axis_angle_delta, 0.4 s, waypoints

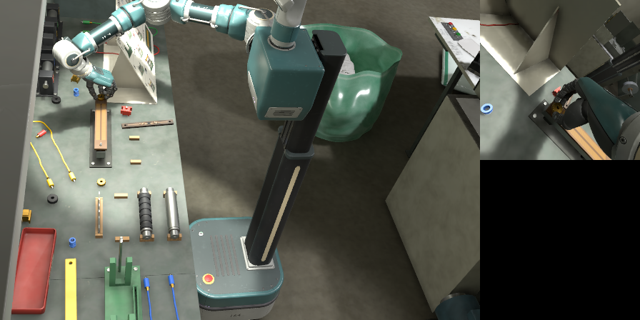R 544 -219 94, 0 -1 -100, -97 -25 1, 18, tips 13 31 124, 24 63 125, 7 65 125, -10 40 61, -21 40 55. Base. Camera 574 1259 1389, -25 -65 -72, -97 18 18

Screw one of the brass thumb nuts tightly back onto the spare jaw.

position: -0.1 -0.1 0.0; rotation: -0.01 0.01 -1.00 28.7; gripper: 0.2; thumb: 0.5 1.8 -0.6; index: -0.2 -0.7 -0.2; middle: -0.1 -1.0 -0.4; ring: 0.0 0.1 -0.4; little: 0.0 0.1 -0.3
base: 0.0 0.0 0.0
